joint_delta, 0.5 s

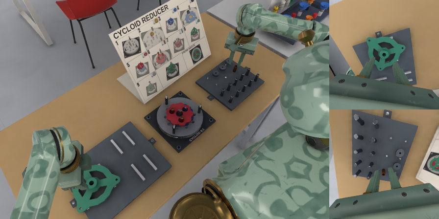R joints 88 47 -72 96 125 -123 -37, 528 -258 90, 0 0 -100, 79 61 0, 25. L joints 103 93 -88 125 -126 115 66, 357 430 116, 1 0 -100, 96 -29 1, 50. Torso joints 271. Base. Camera 66 308 754, 50 -25 -83, -48 -88 -2

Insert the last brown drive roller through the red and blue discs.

R474516517471470513443500 L500500500500499501500500 B500500500
